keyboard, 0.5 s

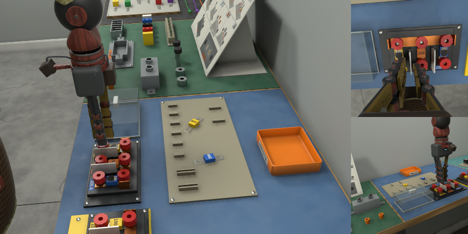R -180 496 652, -1 100 0, 6 0 -100, 14. Camera 583, -2 57 82, 100 4 0

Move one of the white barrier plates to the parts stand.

> f6 s2 q1
